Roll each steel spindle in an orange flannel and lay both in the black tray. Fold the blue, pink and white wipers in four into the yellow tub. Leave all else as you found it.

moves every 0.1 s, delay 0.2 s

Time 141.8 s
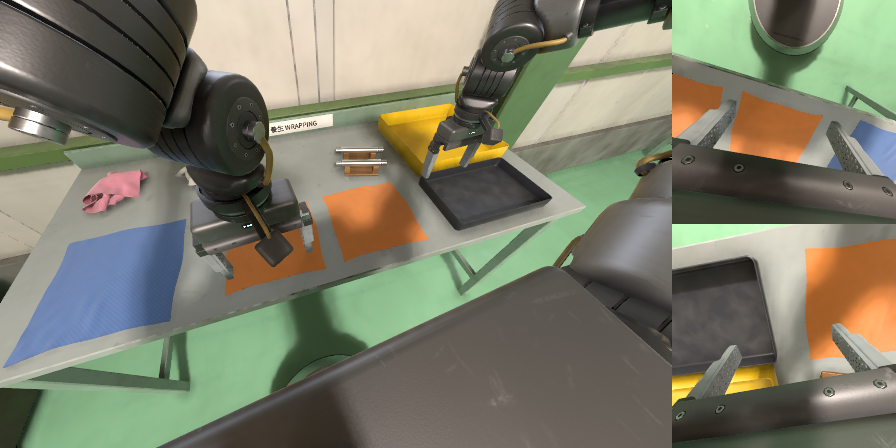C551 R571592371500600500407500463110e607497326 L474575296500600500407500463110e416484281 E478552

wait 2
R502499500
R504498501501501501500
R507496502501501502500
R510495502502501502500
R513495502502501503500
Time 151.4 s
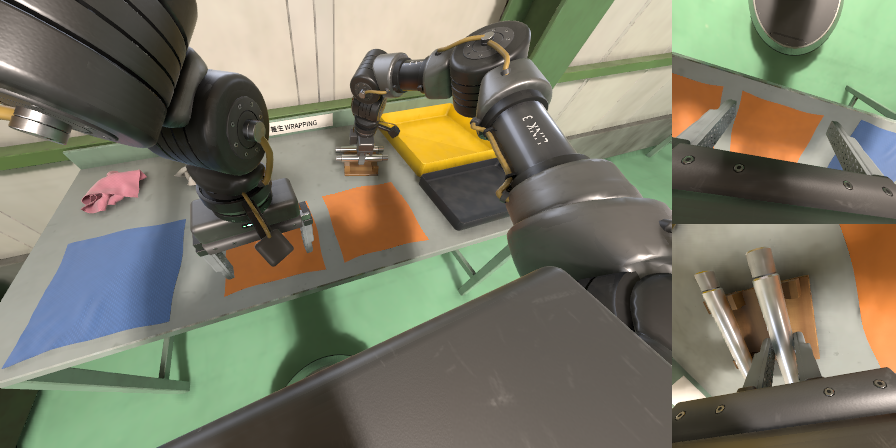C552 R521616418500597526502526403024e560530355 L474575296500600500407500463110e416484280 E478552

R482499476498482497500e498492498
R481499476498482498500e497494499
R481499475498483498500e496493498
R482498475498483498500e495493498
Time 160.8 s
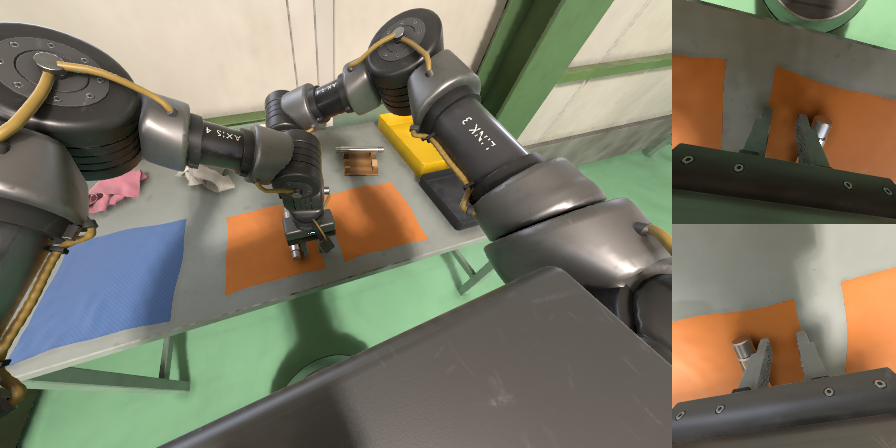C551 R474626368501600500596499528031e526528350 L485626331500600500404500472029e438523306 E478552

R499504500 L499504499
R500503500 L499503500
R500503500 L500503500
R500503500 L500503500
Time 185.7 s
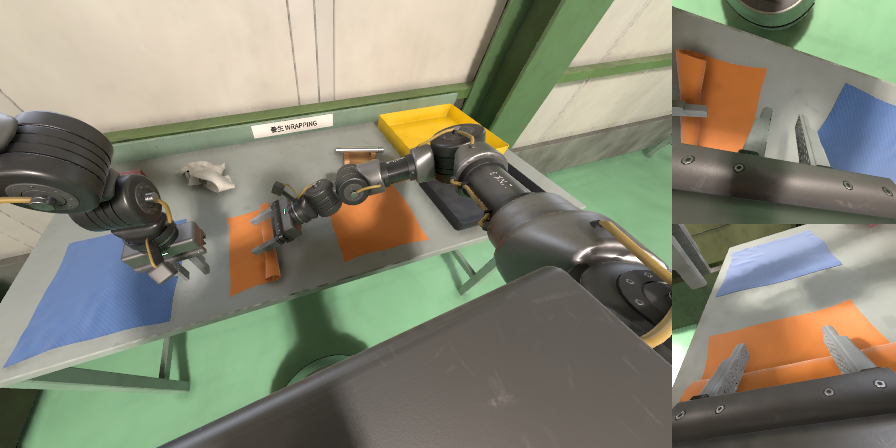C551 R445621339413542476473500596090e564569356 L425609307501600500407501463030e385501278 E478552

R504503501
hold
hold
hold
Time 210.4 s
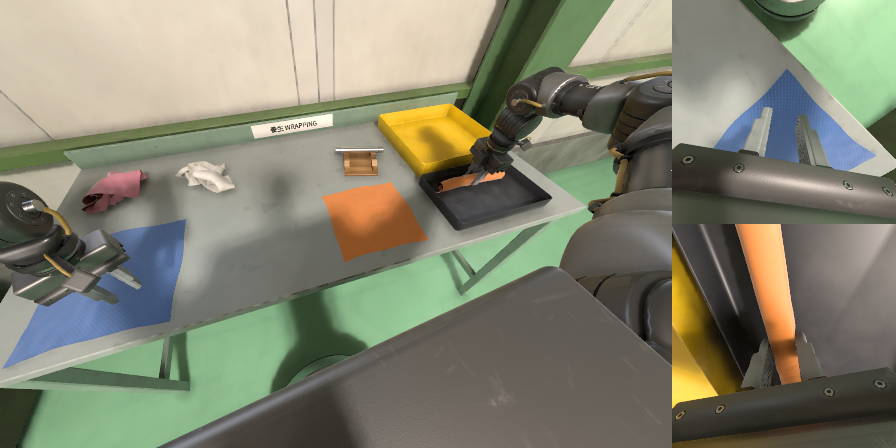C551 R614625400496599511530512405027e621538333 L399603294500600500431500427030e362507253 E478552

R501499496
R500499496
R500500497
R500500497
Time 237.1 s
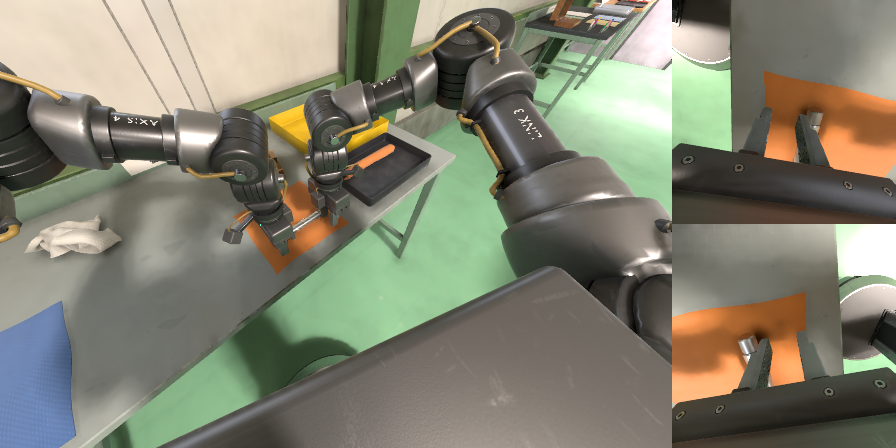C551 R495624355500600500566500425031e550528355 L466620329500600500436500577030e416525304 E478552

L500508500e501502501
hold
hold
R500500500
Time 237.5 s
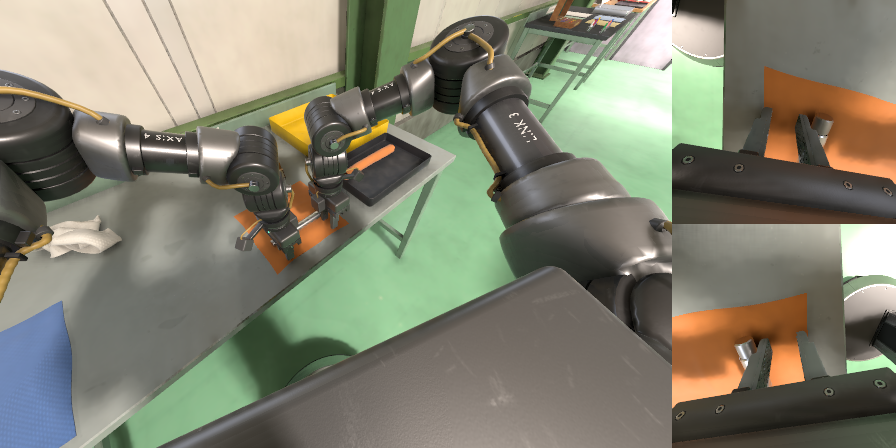C551 R495626355500600500566500425031e550530355 L467626330500600500434500575030e418530306 E478552

hold
R501502499 L500502499
R502505498 L501505499
R502505498 L501505499
R501503499 L501504499
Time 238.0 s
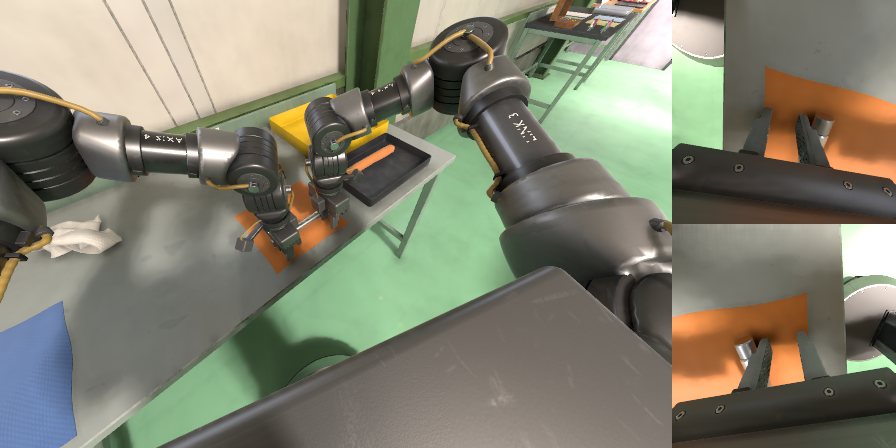C551 R495627355500600500566500425031e550530356 L467627330500600500434500575030e418530306 E478552

R500502500 L500503500
R500502500 L500502500
R500503500 L500502500
R500503500 L500503500
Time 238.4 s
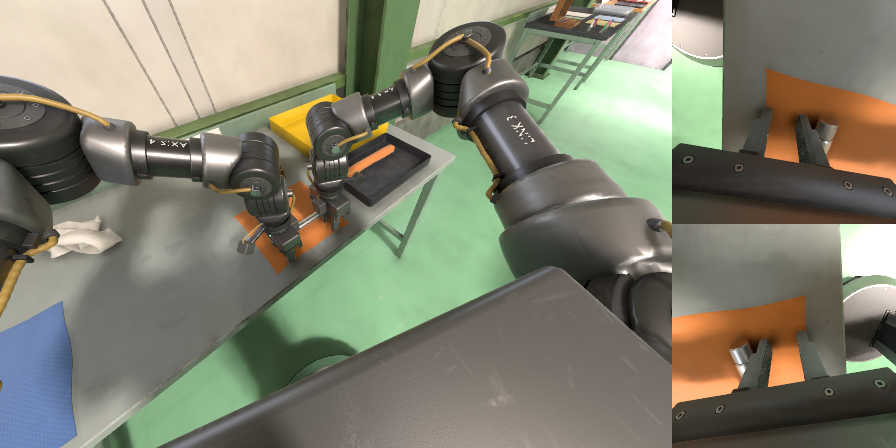C551 R496628355500600500566500425031e550531356 L467629329500600500434500575030e418532306 E478552

hold
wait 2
R500503500500500500495 L500502500500500500497
R499503501
R499503501500500500491 L499502501500500500493
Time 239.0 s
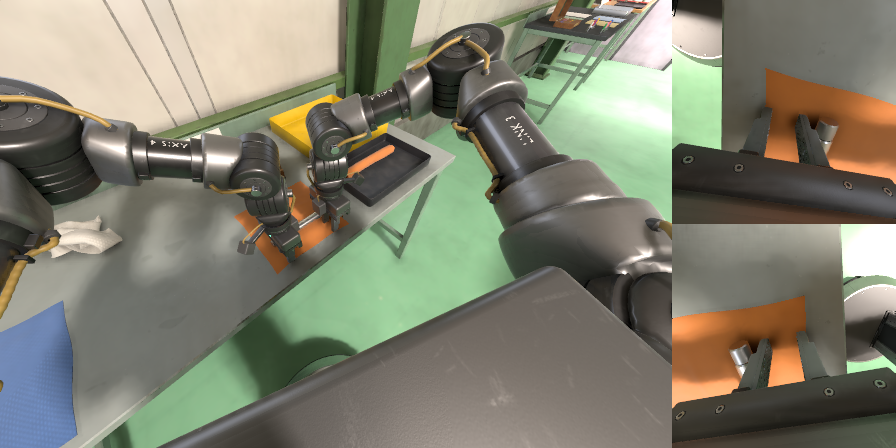C551 R496629355500600500566500425031e550532356 L467629330500600500434500575030e418532307 E478552

R499503501 L498503502
R498503502500500500497 L498502502500500500497
L498502502
R498503502500500500496 L498503503500500500496
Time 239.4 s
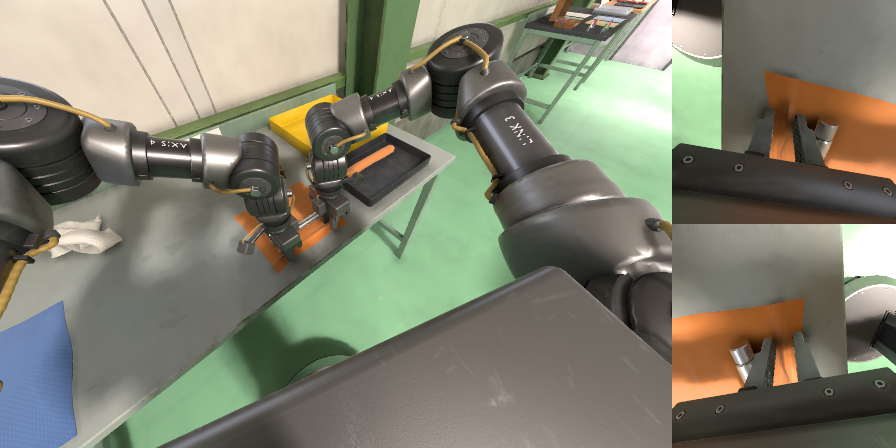C551 R495629355500600500566500425022e550532356 L467629330500600500434500575023e418532307 E478552

R498503502 L497503503
R498502502500500500497 L497502502500500500496
R499503502 L497503502
R499503502500500500497 L498503503500500500497
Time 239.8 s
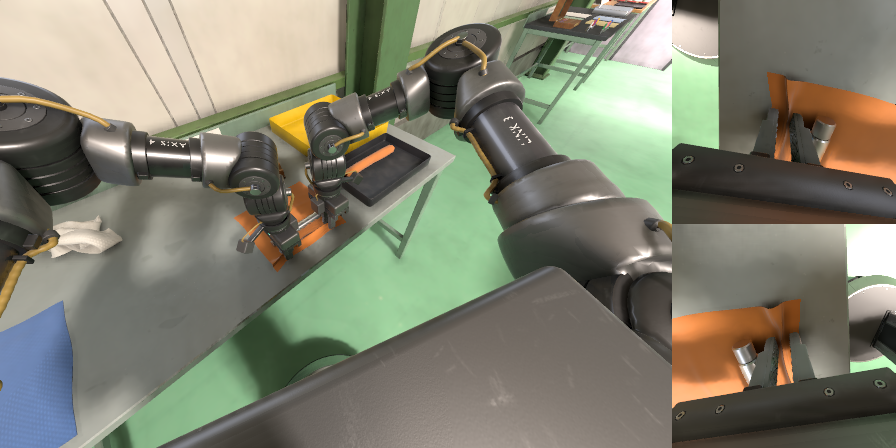C551 R495629356500600500566500425016e549532356 L467629331500600500434500575016e417532307 E478552

R498503502 L498503503
R498503502500500500497 L498502502500500500497
R498503502 L498503502
R499503502500500500495 L498503502500500500495
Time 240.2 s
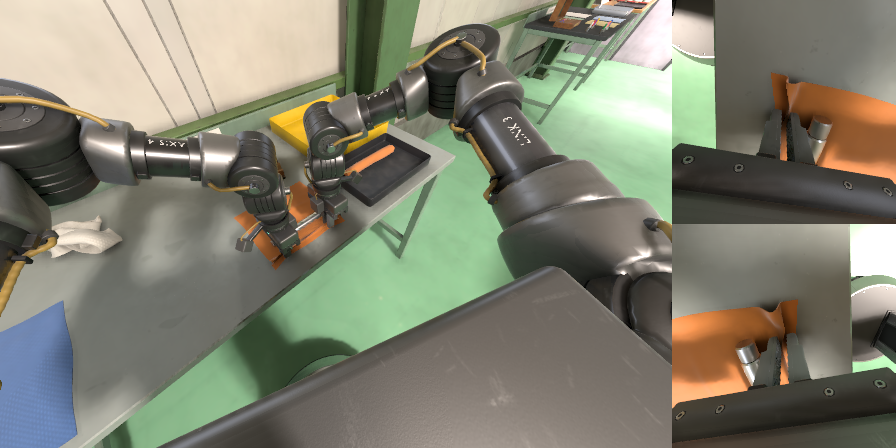C551 R494629357500600500566500425010e549532356 L466629331500600500434500575009e417532307 E478552

R499503502
L498502502
hold
L499503501
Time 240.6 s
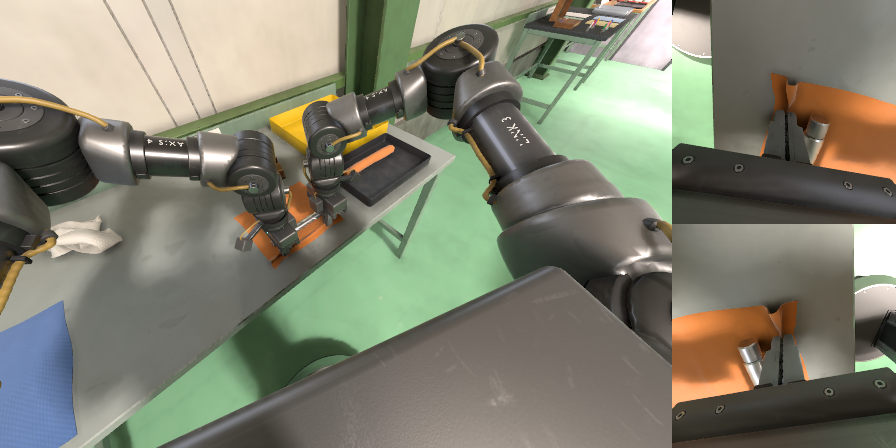C551 R494629357500600500566500425002e548532356 L466629332500600500434500575002e417532307 E478552

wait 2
L499503501
R499502501 L499502501
R499501502 L498501502
R498499502 L498499502
R498496502 L497496503
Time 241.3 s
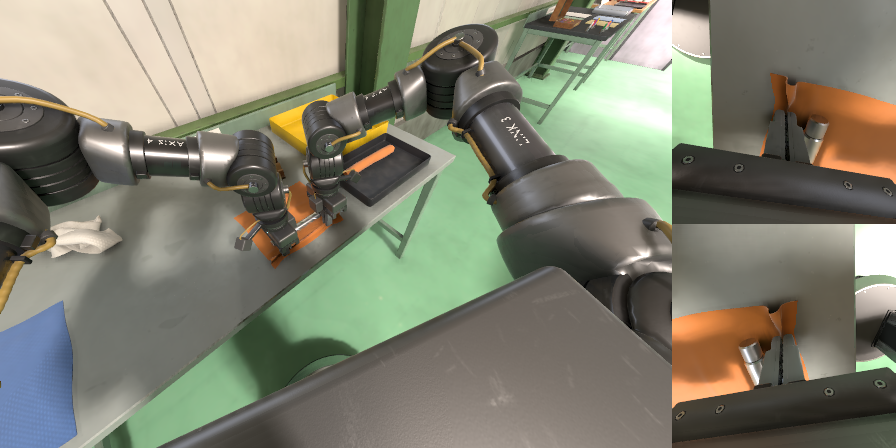C551 R493629357500600500566500425002e548532356 L465629332500600500434500575002e417532306 E478552

R498494502 L497494502
R498493502 L498493502
R497494502 L498494502
R497494503 L498494503
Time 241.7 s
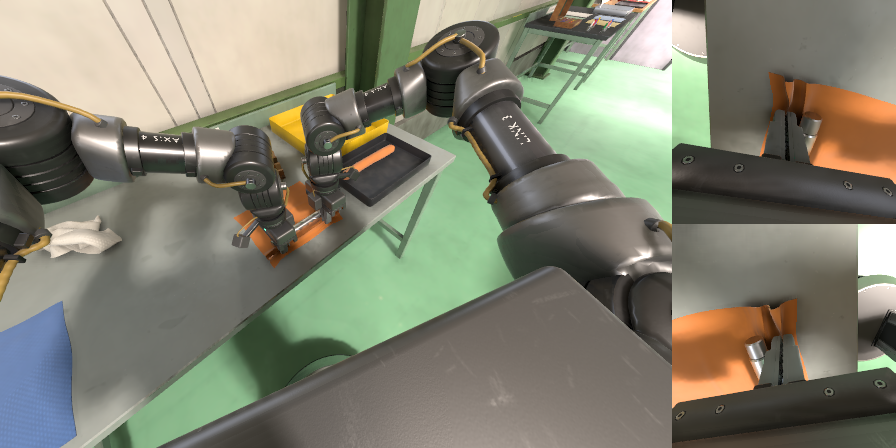C551 R493627358500600500566500425002e548531356 L464627333500600500434500575002e416531306 E478552

R497494503 L497495503
R498494503 L497494503
R498495503 L497494503
R497495503 L498495503
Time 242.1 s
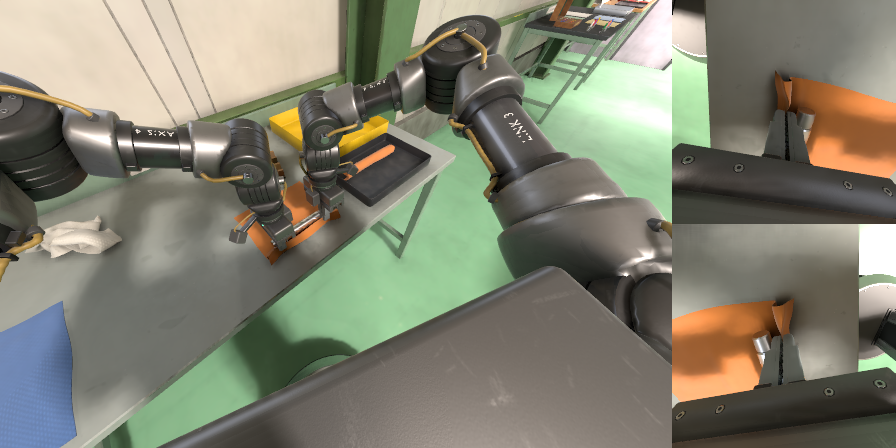C551 R492624359500600500566500425002e547529355 L463625334500600500434500575002e416529305 E478552

R497495503 L497496503
R497496504 L497496503
R496496504 L496496504
R496497504 L496496504
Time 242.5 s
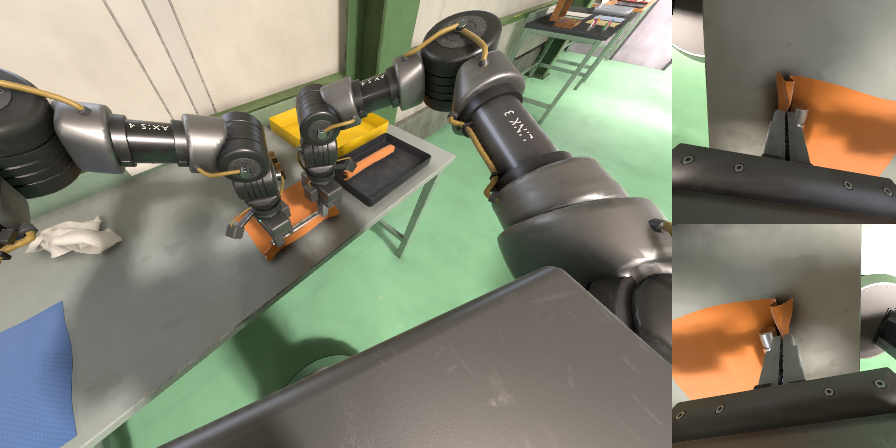C551 R491622360500600500566500425002e546528355 L462622335500600500434500575002e415528305 E478552

R496497504 L495497505
R496498505 L495498505
R495499505 L495499505
R495499505 L496499505
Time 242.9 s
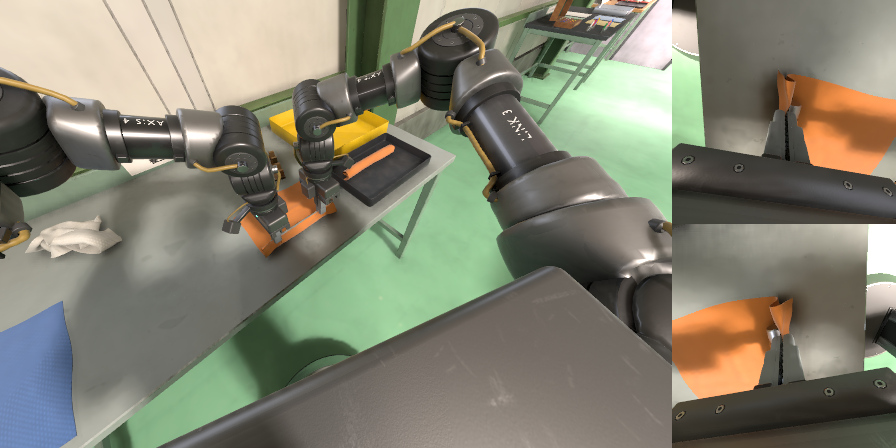C551 R489621362500600500566500425002e545528354 L461621337500600500434500575002e415527305 E478552

R496499505 L496499505
R496499505 L495499505
R495500505 L495500505
R495500505 L495500505
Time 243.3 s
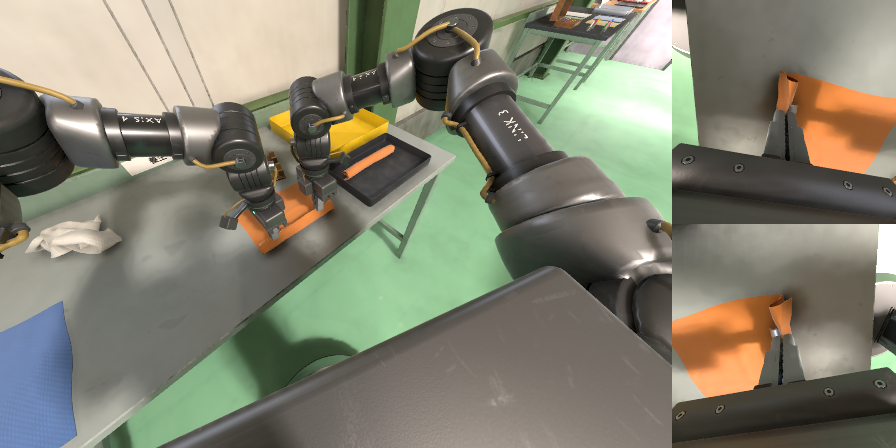C551 R487621365500600500566500425002e543528354 L459621339500600500434500575002e414527304 E478552

R495500505 L496500505
R496500505 L496500505
R496500505 L496501504
R495501505 L495501505
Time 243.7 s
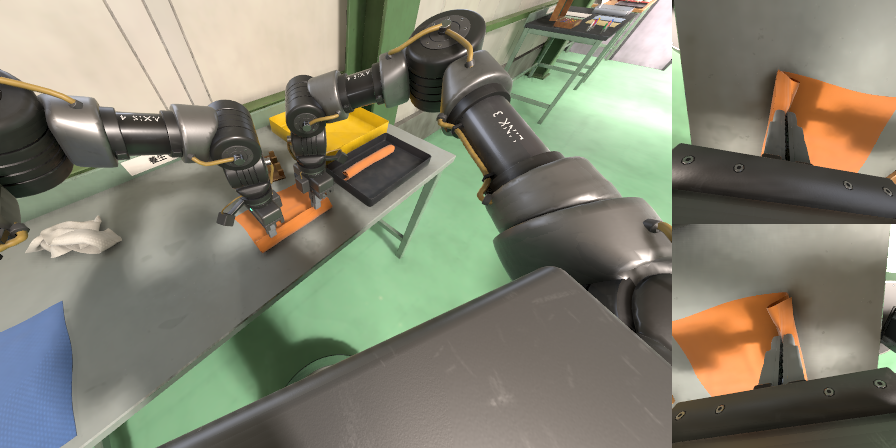C551 R485621367500600500566500425002e541528354 L457621342501600500434501575002e414527304 E478552

R495501505 L495501505
R496502504 L496501504
R497501503 L497501503
R498501502 L498501502
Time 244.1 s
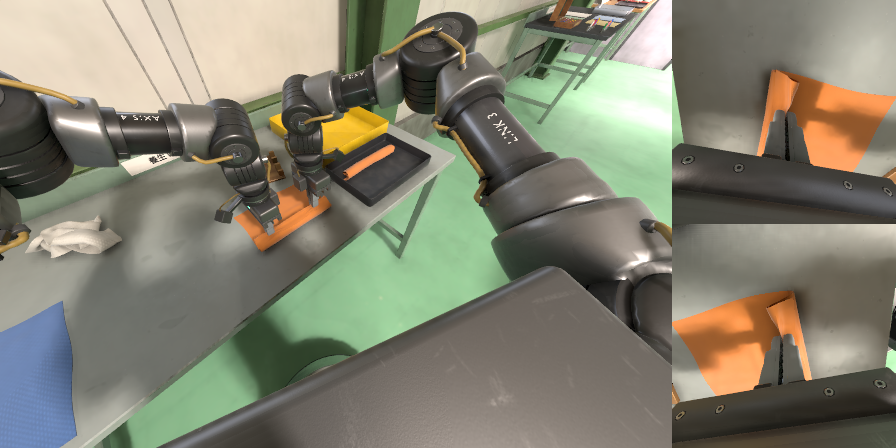C551 R483621369500600500566500425002e538529353 L455621344501600500434501575002e414528304 E478552

L499501501
hold
R500500500
L500500500
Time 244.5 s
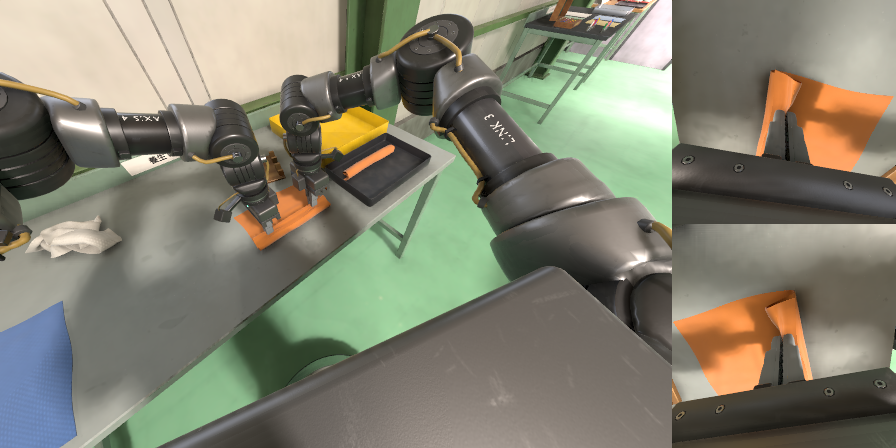C551 R482621370500600500566500425002e537529353 L454621344500600500434500575002e414528304 E478552

hold
R499500500499500499500 L500500500499500499500
R499500501497500497500 L499500501497500498500
R499500501495500495500 L499500501495500495500
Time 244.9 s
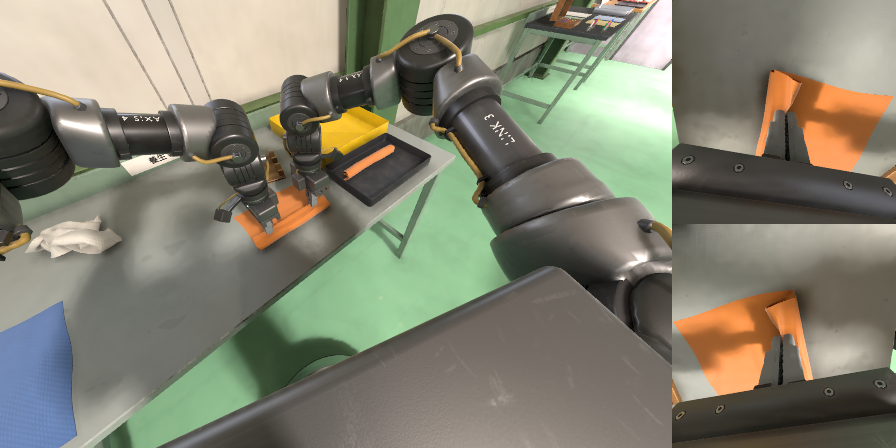C551 R482622370500600500566500425002e537529353 L454622344501600500434501575002e413528305 E478552

R499500501493500494500 L499500501493500494500
R499500501492500493500 L499500501492500493500
R500500501492500492500 L499500501492500492500
R500500500492500492500e464504486 L499500501492500492500
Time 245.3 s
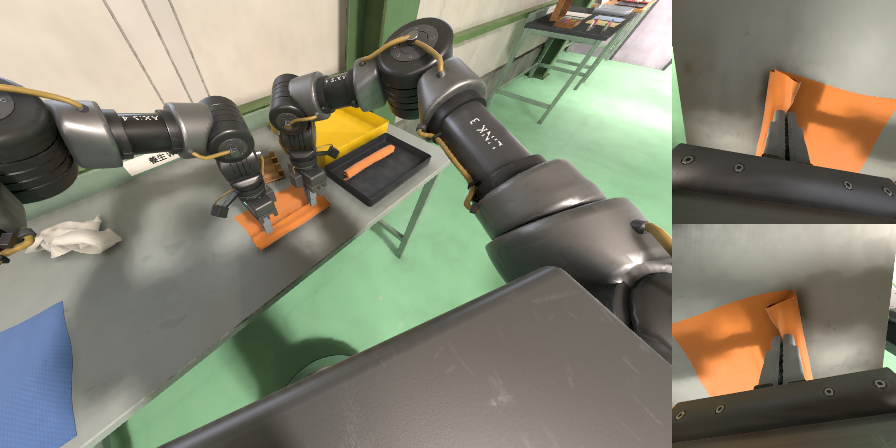C551 R482622370507599491566489425002e531530352 L454622345507599491434511574002e413530305 E478552

R499500500492500492500 L499500500492500493500
R499500501493500493500e461507481 L499500500492500494500
R499500501494500494500 L499500501493500494500
R499499501496500496510 L499499501495500496510
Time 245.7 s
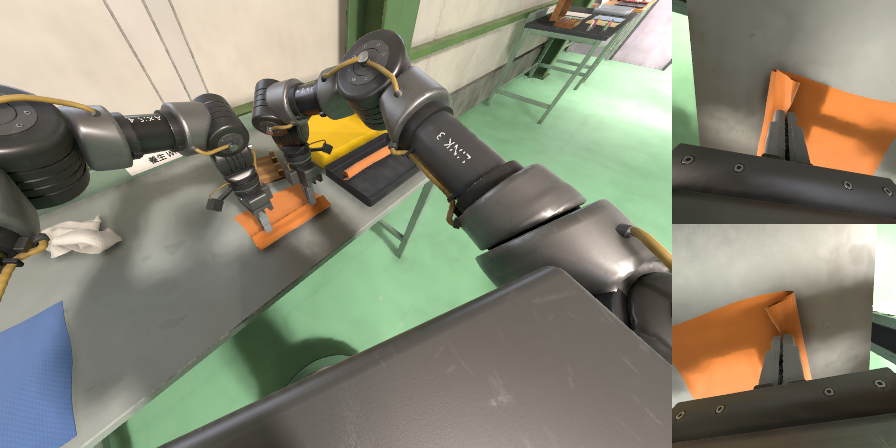C551 R482622370518596480563473428002e516532346 L454621345518596480436527572002e414533306 E478552

R498499502498500498507 L499499501498500498507
R498499503499500500511 L498499502500500500512
R498499503e490512494 L497500503
R497500503501500501509e493512496 L496500504501500501509
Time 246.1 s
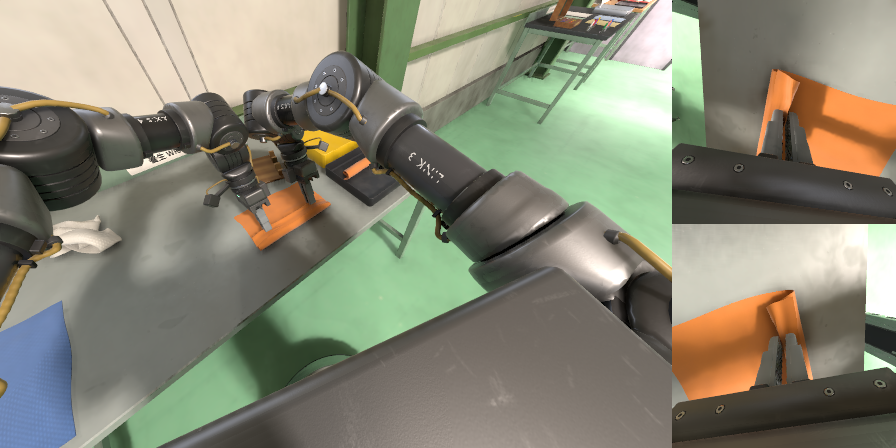C551 R481621371523594475562466429007e505536340 L453621346523594475438534571010e416534306 E478552

R495501504503500502500e500505500 L495501506502500502500
R495501506504500503500e507498504 L495501506503500503500
R495502507504500504500e512492507 L495501506505500504500
R495504507505499504500 L494502507506500505500
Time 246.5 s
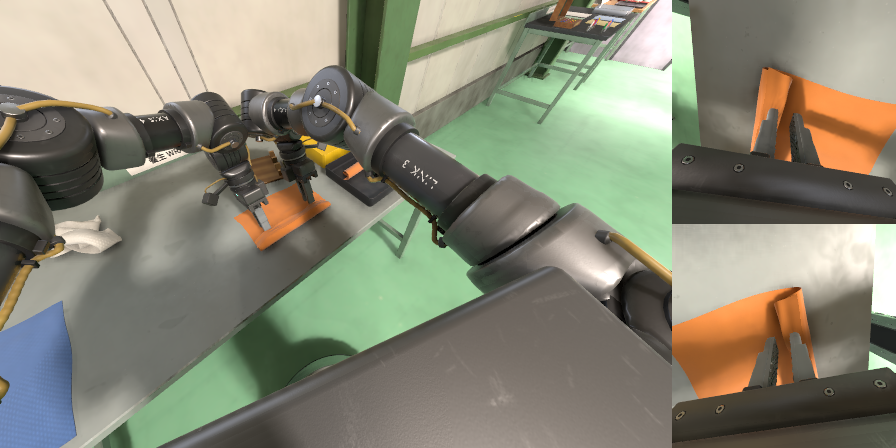C551 R479621373521595477563469428016e503539339 L451621348521595476437532571016e417534307 E478552

R494503507507500505500 L493503507506500506500
R493504507508500507500 L494504507507500506500
R493502508507500507500 L494503507507500506500
R495501506505500506500 L495501506506500505500
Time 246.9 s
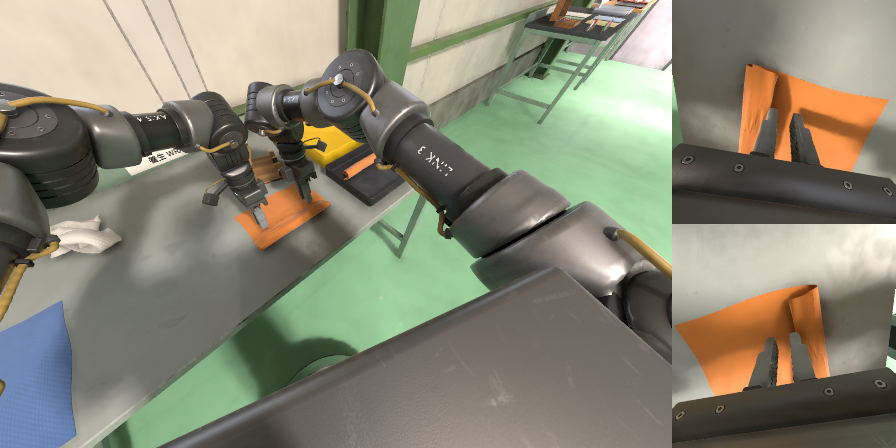C551 R477623376514598485564479426016e509536343 L449623351514598484435521573016e417533306 E478552

R497500502503500503500 Le500494499
L499500500501500501500
hold
R500500500
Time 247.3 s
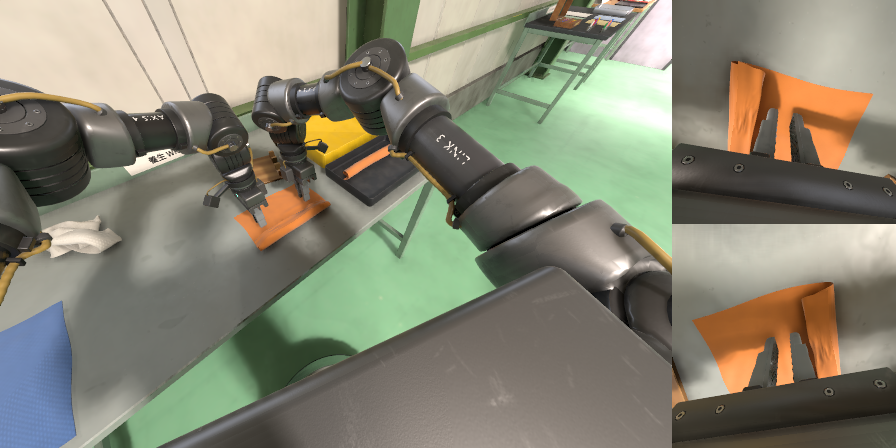C551 R475623378508599491566488426016e517535347 L447623353508599491434512574016e415532306 E478552

R500497500501498500504 L500499499
R501491499504495500500 L499496498
R502484498507491500513 L497492497
R502478497509488501500e516473501 L496488496
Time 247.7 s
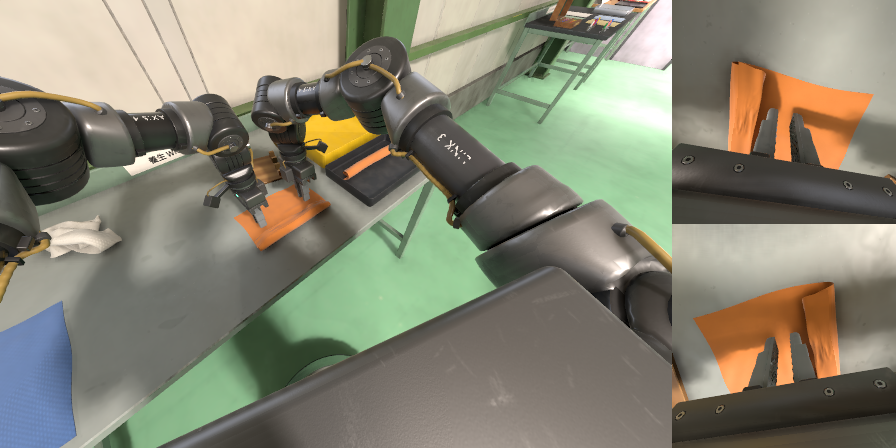C551 R475623378508599493567489427016e517534347 L447623352508599491434512574016e416531306 E478552

R501479496510486501507e516471499 L495487495
R500485494511486501500 L494489493
R499492492511485500507 L492491492
R498497491511485500500 L491492492501500501500
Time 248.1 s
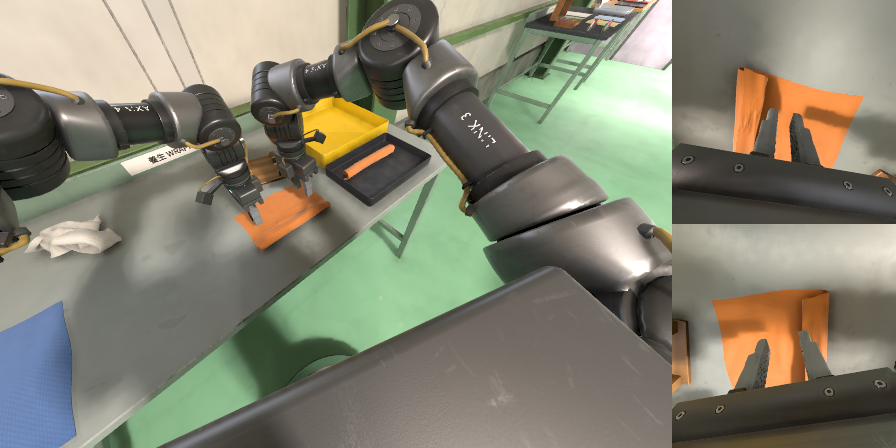C551 R476615377507599508579499439036e523524347 L445618351508599491434512574016e413528304 E478552

R498498491511486501507 L490493492501500501503
R498498491511486501500 L490495491501500501500
R498498491511485500507 L490496491
R497498491511485500500 L490497491501500501500
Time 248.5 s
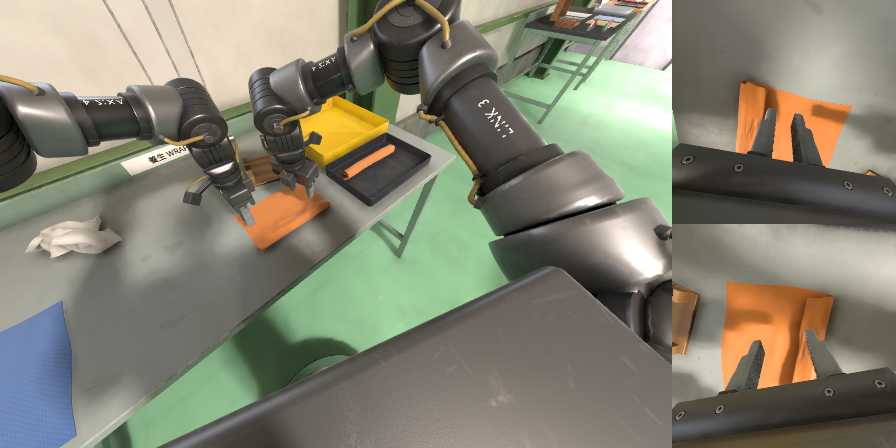C551 R475613373503597525590508458050e527518347 L441615347507599492434511575019e408525302 E478552

R497498491511485501507 L489497491
R498497491511486501500 L489497490501500501500
R498497490511485500507 L489497491501500501503
R496497490511485500500 L489498491501500501500
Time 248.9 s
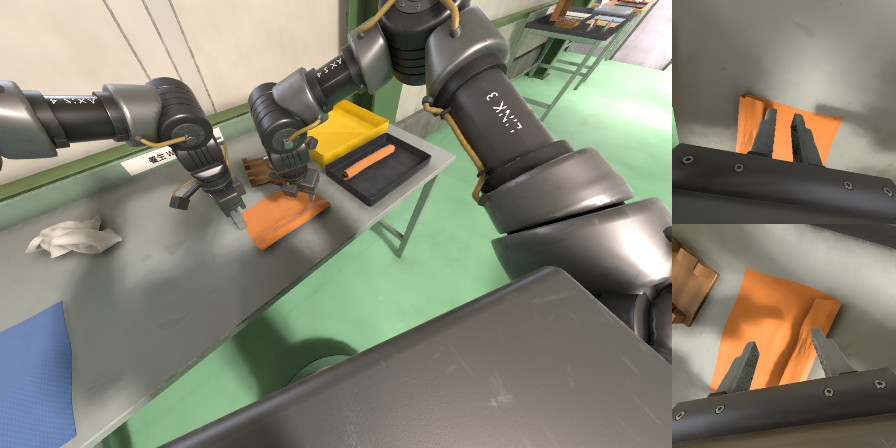C551 R474612369495591540597514480064e528515346 L437614343506600493434509575019e402523299 E478552

R496498490511485501507 L489498491501500501504
R496498490511486501500e494495495 L489498490501500501500
R497497490511486501507 L490497490501500501500
R497497490512485500500 L489497491501499501500
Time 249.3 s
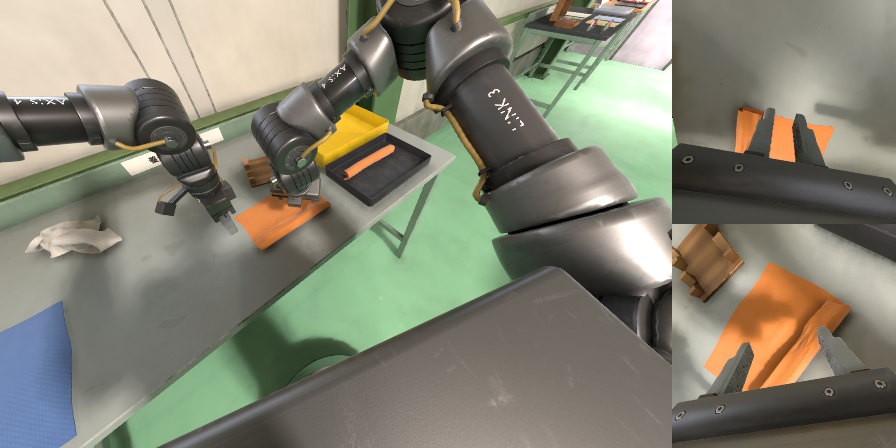C551 R473611365484584552599516504078e527513345 L432613340504600495434507575023e396522296 E478552

R496498490511485500504 L489497491501500501503
R496500491511485500500 L489498490501500501500
R496504494511485501500 L489498491501500501500e491493492
R495509496511486501500e500523510 L489497491501500501500e491493492
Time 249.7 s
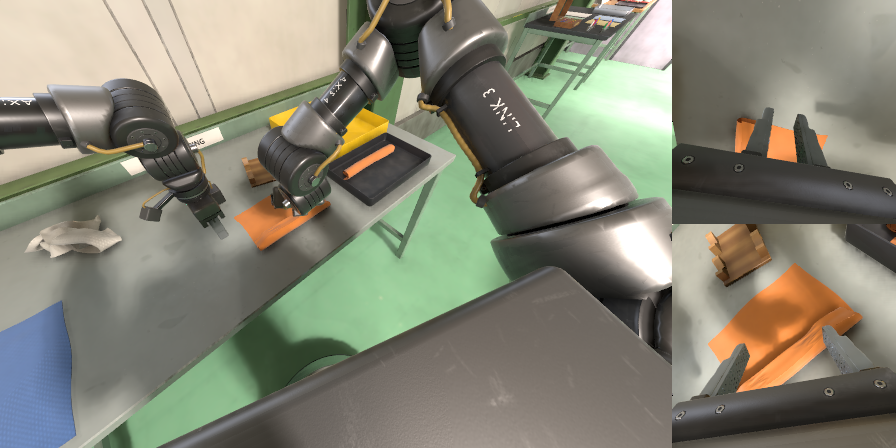C551 R471610361472574561595514527089e524512343 L428612336503600497434504575026e391520293 E478552

R494512498511486501500e505531514 L490497491501500501500
R494514499511485501500e512534516 L490498491501500501500
R494513499511485501500e517533516 L489498491501500501503
R495512498510487501500e524534517 L490497492
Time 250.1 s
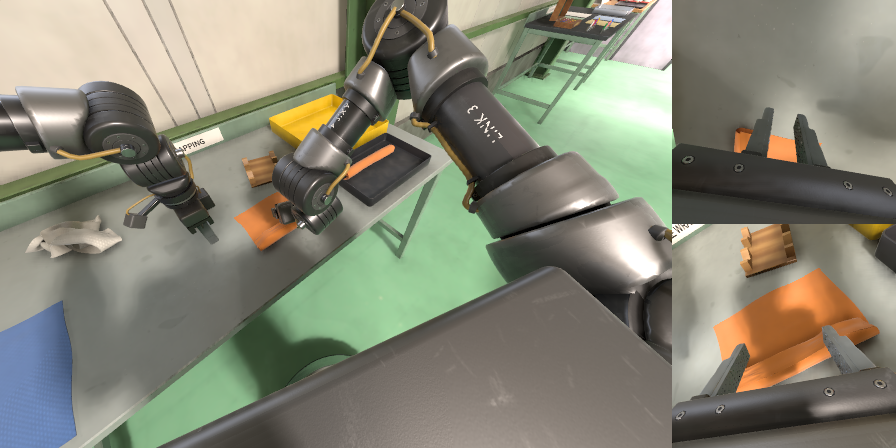C551 R469614359457564564587509549089e524520347 L423611332502600499433502575026e386518289 E478552

R496510498508489501500e531531517 L492498493500500501500
R497507499506492501500e533527514 L494499495
R499504500504495500500e525518508 L497499497
R499501500
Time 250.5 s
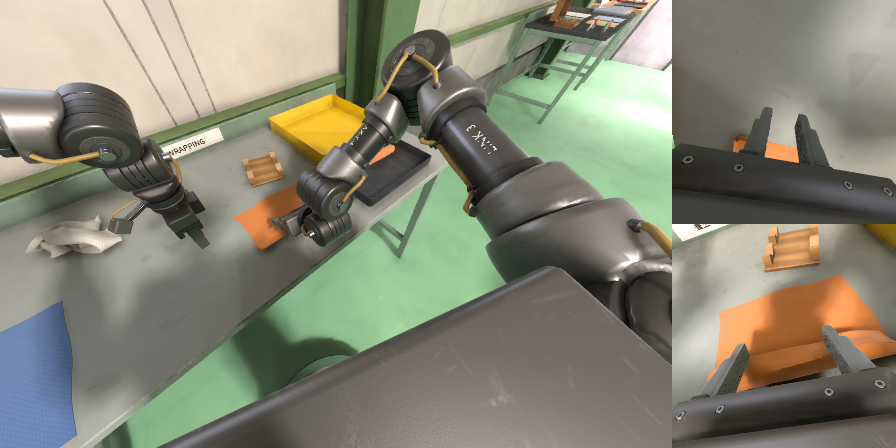C551 R467619359446555564577502564089e533534353 L419610329500600499434501575029e383517286 E478552

L499499499501500500500
L499500499
hold
hold
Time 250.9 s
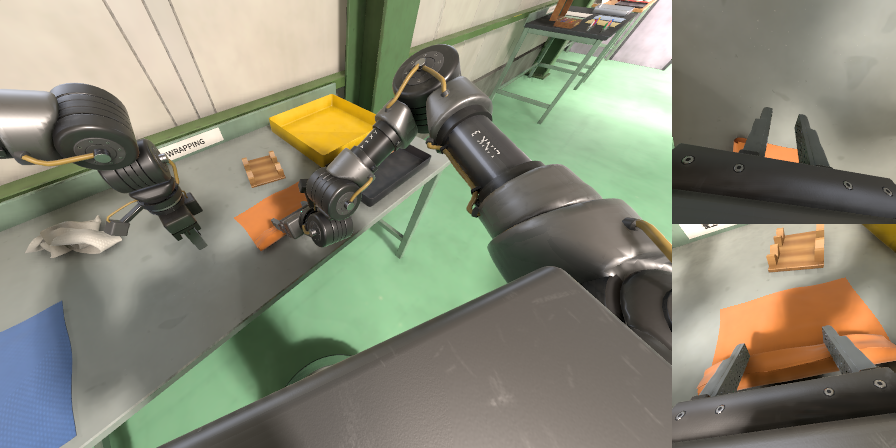C551 R466619359444553563575500566089e539538355 L418610328500600500434500575029e382517285 E478552

hold
hold
L500500500
hold
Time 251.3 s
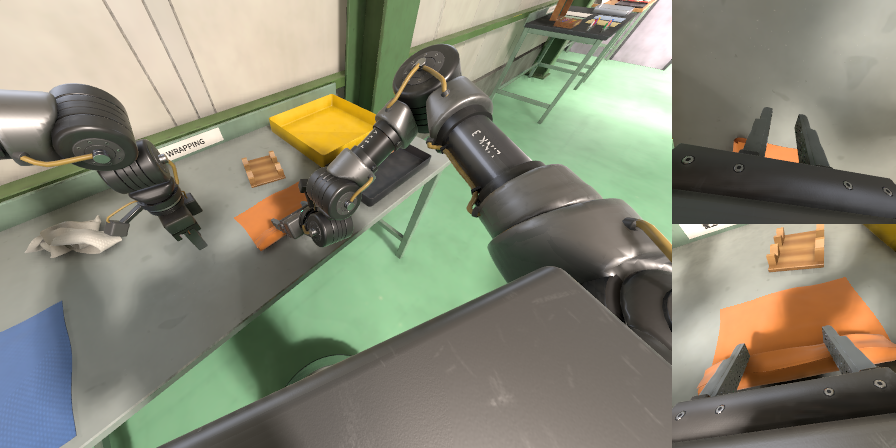C551 R466619359444553563575500566089e539538355 L418610328500600500433500575029e381517285 E478552

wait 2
R501501499
R501503498501500500500 L500500500
R502503498
R501503499
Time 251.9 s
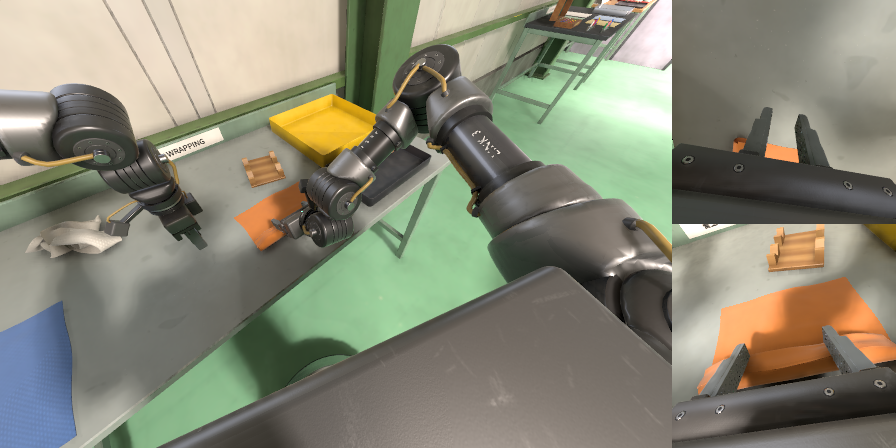C551 R466620359444553563575500566089e539538355 L418610328500600500433500575029e382517285 E478552

R501502499
R501502499
hold
hold
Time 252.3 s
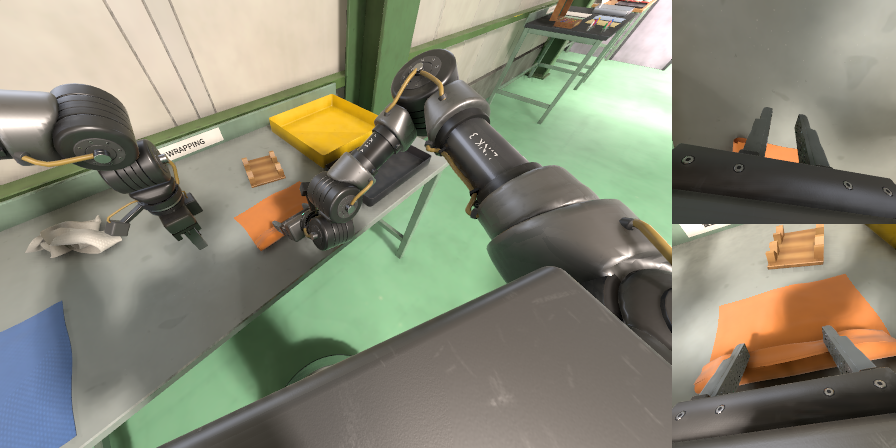C551 R467621358444553564575500566089e539540355 L418610328500600500433500575029e382517285 E478552

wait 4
R501501499500499501500
hold
hold
R500501499
